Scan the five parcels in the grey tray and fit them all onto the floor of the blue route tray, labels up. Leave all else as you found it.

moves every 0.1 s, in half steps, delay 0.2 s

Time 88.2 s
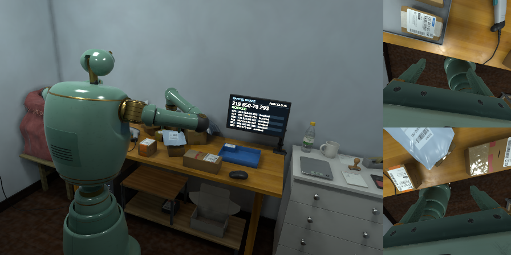C521 R471637596500600501593500463103e508600540 L345637646500600500593500464095e274600632

B503560500
B503563500
B503564501
B503565501
B503565500
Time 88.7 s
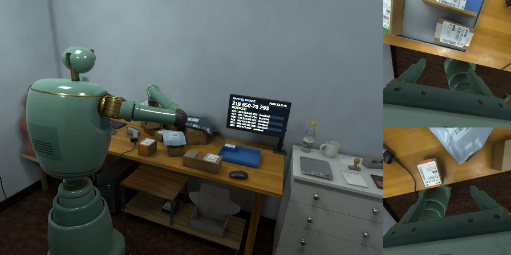C521 R445637608500600501593500464103e485600550 L319637657500600500593500464095e251600643

B503564500
B503562500
B503560500
B503557501
B503554501
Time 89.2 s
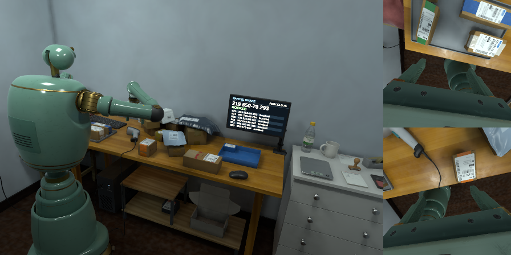C521 R414637622500600501593500464103e454600564 L288637671500600500593500464095e219600657

B502549500
B502544500
B502539500
B502533500
B501526500
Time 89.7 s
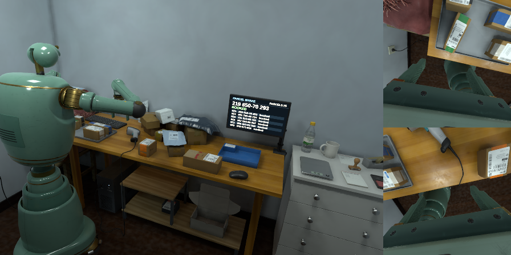C521 R388637634500600501593500464103e429600576 L262637683500600500593500464095e194600668

B501520500
B500513500
B500506500
hold
hold
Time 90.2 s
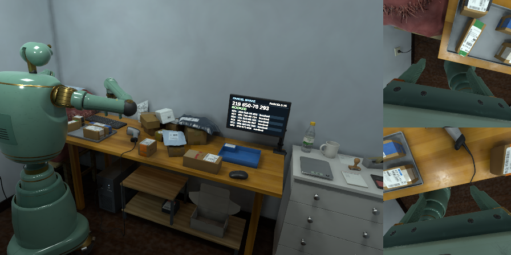C521 R376637639500600501593500464103e417600581 L250637688500600500593500464095e181600673

hold
hold
R490502512500490500500
R480508526500480500493
R463516546500464500500
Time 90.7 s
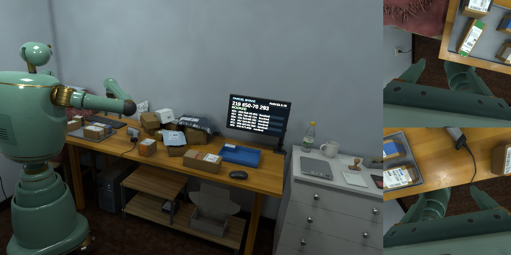C521 R376637640500600501593500464103e416601583 L250637688500600500593500464095e181600673

R451520562500450500492
R447522571500444500500
R445524572502442499494
R445524567502440499500
R448524565502440499494
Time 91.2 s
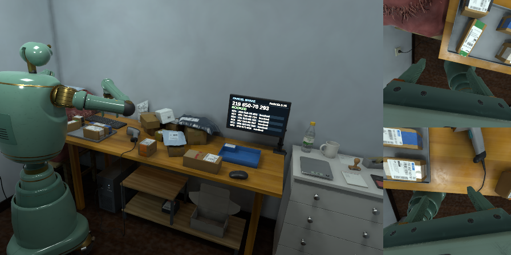C521 R365642654500600500600500504083e407609602 L250637688500600500593500464095e182600673

R450524564502440499500e450520560
R451524562502442499496
R451524562503444501500
R450528564501446502500e438526550
R446534573502452499500
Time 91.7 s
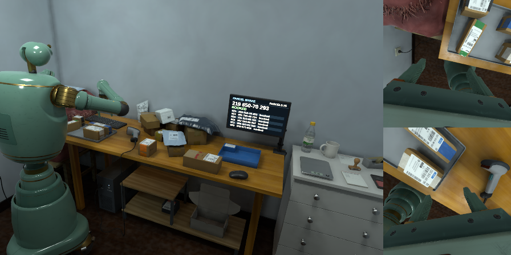C521 R353648670500600500586500551073e396614616 L250637688500600500593500464095e182600673

R441540581504456498500
R438546580504456500500
R442546575503456501500
R456538554502464499500
R473526534504476498500
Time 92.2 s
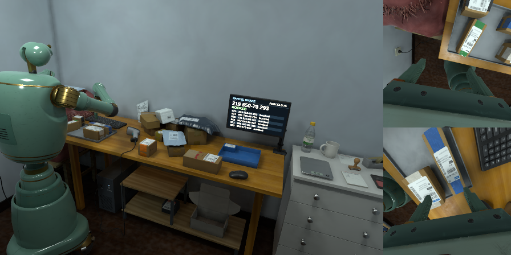C521 R338658689500600499556501583073e374622630 L250637688500600500593500464095e182600673

R489514517504488500500
hold
hold
hold
hold
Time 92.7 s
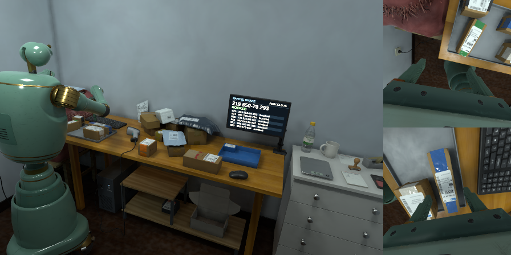C521 R331665698500600499538501592073e361624634 L250637688500600500593500464095e182600673

R499506498
R498516496500498500500
R498522496
R501524497
R500530500
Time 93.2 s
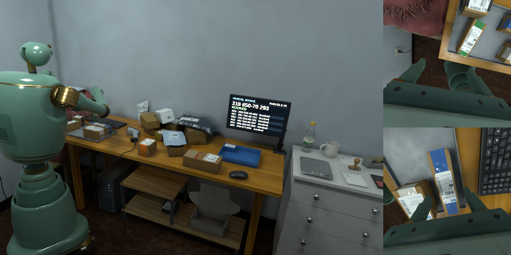C521 R331667697500600500537500593073e361625633 L250637688500600500593500464095e182600673

R500536500
R500540500
R500540500
R500532500
R499524498502500499500
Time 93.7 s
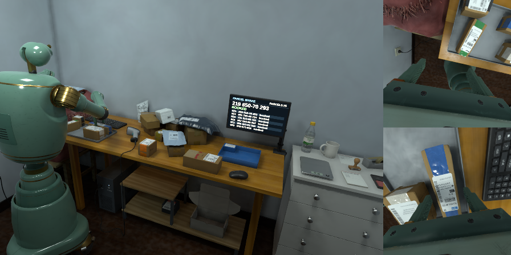C521 R331678697500600500537500593073e359629631 L250637688500600500593500464095e182600673

R499514498
hold
hold
R500498500500500500464
hold
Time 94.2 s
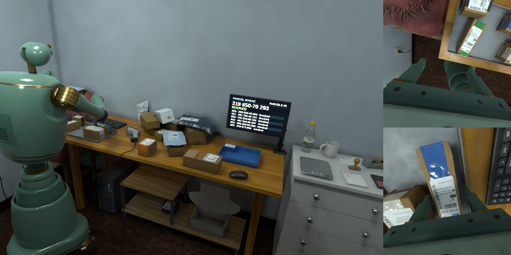C521 R331681697500600500537500593073e359630630 L250637688500600500593500464095e182600673

hold
hold
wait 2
R499482498 L505502504500508500497
R499460498 L512506514500518500500
R501430497 L522514525500532500494
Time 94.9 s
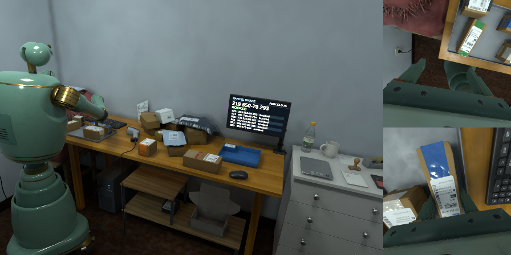C521 R331681697500600500537500593052e359630631 L250637688500600500593500464095e182600673

R501404497 L529520534500544500488
R503390494 L531522538500552500500
R512394485 L532522540500554500493
R531418459e574448495 L534524539502554499500e546544510
R552444432e604454470 L533524537502554499494e545540508
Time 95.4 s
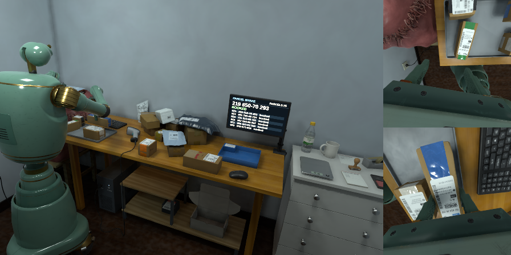C521 R331662697500600501537499593052e363623633 L256641696500600499577500437080e189606677

R566466414496500502500 L532522535502556499500e542530507
R567474408 L529522534502556499493e539520509
R567478408 L527524534500554500500e538518507
R568478410 L527524535500554500500e539518506
R568478410 L538534546502554499500e554530503
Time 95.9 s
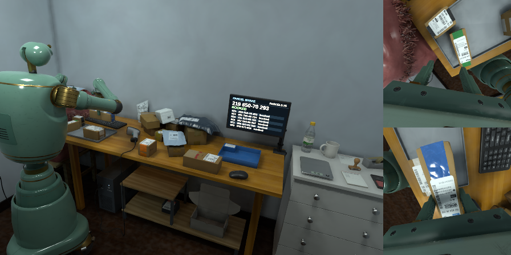C521 R344647680500600502537499593052e387614625 L265648706500600499536499407060e200614680

R568478410 L547546555502554499500e573546498
R568480410497498499500 L548554556502552499500
R568478410 L542554550503548501500
R566478411 L529542534503538501500
R562478416 L517526520504524498500
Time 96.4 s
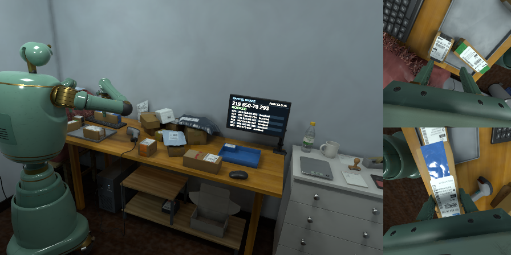C521 R362642657500600501537499593052e407609604 L275658719500600498488498401060e217623680

R547484435498500501500 L507512510504512498500
R531490459
R517494480
R505496493
hold
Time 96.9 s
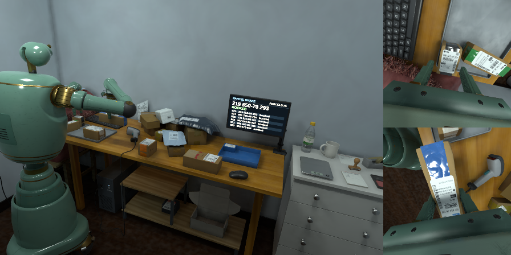C521 R376637639500600501536499593052e416603582 L279665724500600499468499405060e226627679

hold
L500502496
L501508493
L501510493500498500500
L501510493
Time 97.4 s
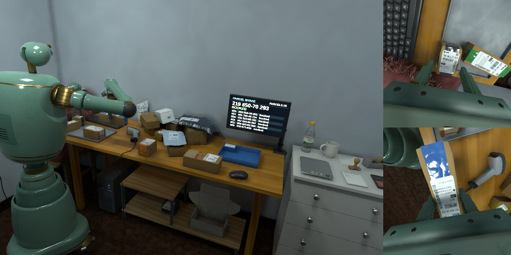C521 R377637638500600500536500593052e416602581 L280665724500600500468500405060e226628679

L500514496
L498520496
L499528498
L500534500
L500532500
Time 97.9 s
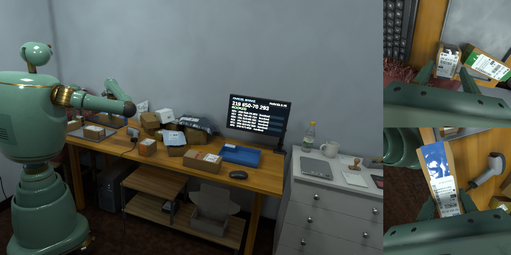C521 R377637638500600501536500593052e416602581 L280670723500600500469500405060e225630677

L499524498
L497526499503500501476
hold
hold
hold
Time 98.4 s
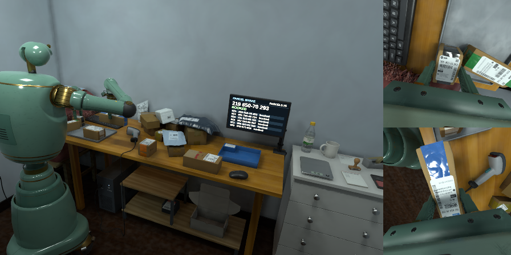C521 R377637638500600501536499593052e416602581 L280673723500600499469499405052e227631676

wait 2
L496512497
L496494497
L497460499
L498424496
R500496496500500500500 L495404491
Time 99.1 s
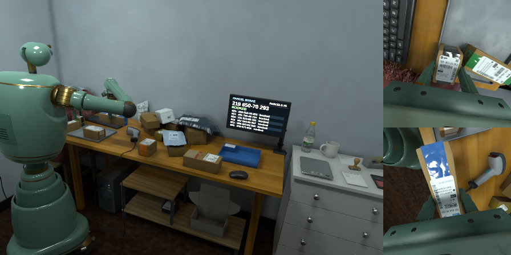C521 R377637639500600500536500593052e416602581 L280670723500600501469500405052e225630677

R499498498 L487404484e466432534
L470422464e438436523
Re497508504 L452446442497502499500e415444510
L441464427497504499500
L437472422
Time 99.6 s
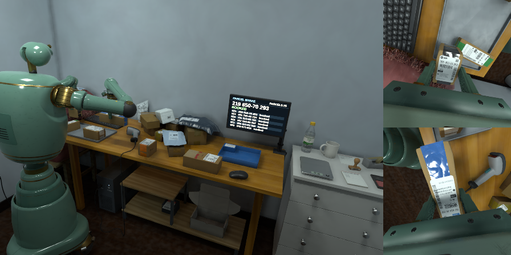C521 R377637639500600500536500593052e416602581 L275651717500600502469501405052e217618683

L437474422498502501500
L439474421498504501500
L440474425
L444478432498502501500
L457482448499502503500
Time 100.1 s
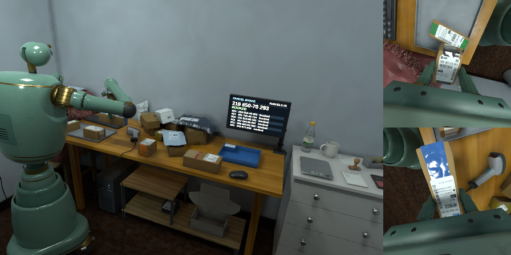C521 R377637638500600500536500593052e416603581 L260644697500600502466502406052e194609678

L473488465
L486494482
Le498506496
hold
hold
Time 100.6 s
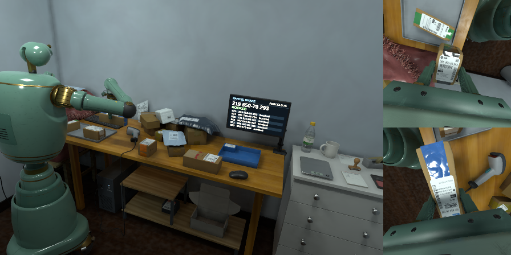C521 R377637638500600500536500593052e416603581 L252641687499600502465501406052e183605673

hold
B499495500
B498485500
B497474500
B496465500
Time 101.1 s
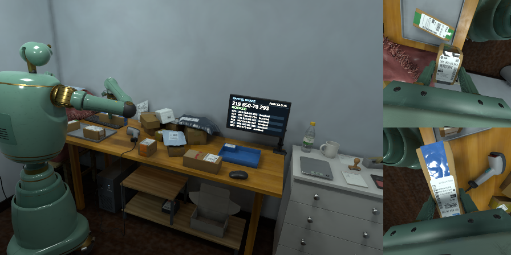C521 R378637638500600500536500593052e417603580 L252641687500600501465501406052e184605673

B495457501
B494452501
B493450501
B493449500
B494451500
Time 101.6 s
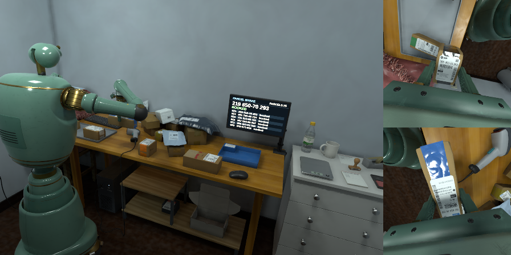C521 R397637628500600500536500593052e434603571 L272641676499600501465501406052e201605663

B495457500
B495464501
B496474501
B498484500
B500492500
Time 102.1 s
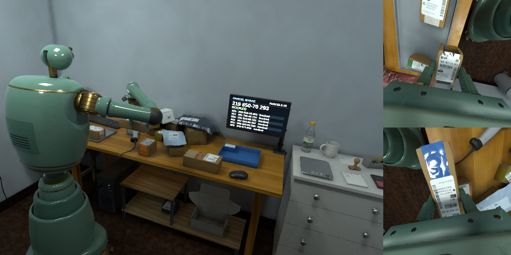C521 R417637617500600500536500593052e455603560 L292641665499600502465501406052e222605652

B500492500
B500485500
B500476500
B500467500
R504500498 B500459500
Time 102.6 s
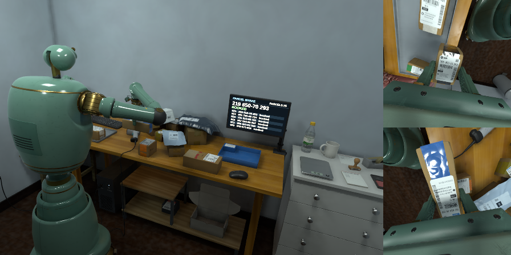C521 R423637614500600500536500593052e462603557 L297641662500600501465501406052e228605648

B500452500
B500447500
B500444500
B500442500
B500441500
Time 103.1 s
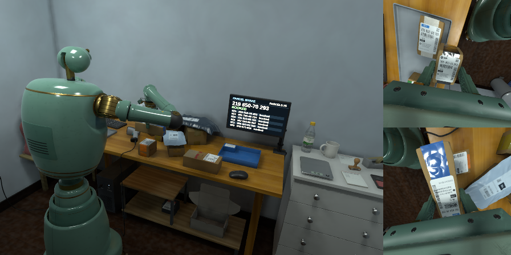C521 R450637604500600500536500593052e488603546 L324641652499600501465501406052e255605638

B500442500
B500446500
B500451501
B500457501
B500464500
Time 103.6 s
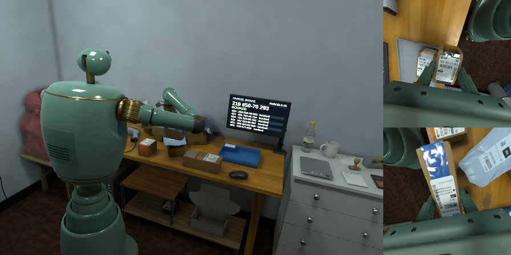C521 R475637594500600500536500593052e511603538 L349641642499600502465501406052e278605629

B500472500
B500482500
B500491500
B501495499
B503492498
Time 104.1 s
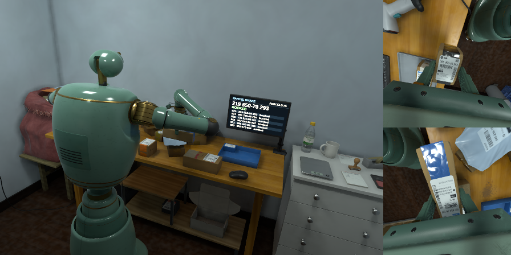C521 R489637589500600500536500593052e528603531 L363641637499600502465501406052e295605623

B504485497
B506478495
B509471494
B511465493
B512459491
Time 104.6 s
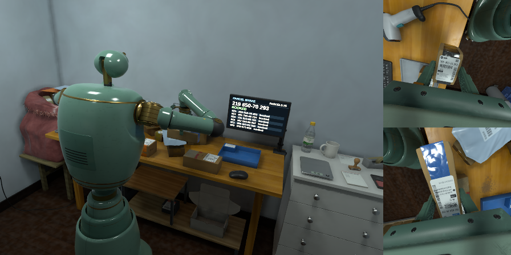C521 R497637587500600500537500593052e534603530 L372641636499600502464501407052e302605623

B513453490
B515447489
B516443488
B518439487
B519435487
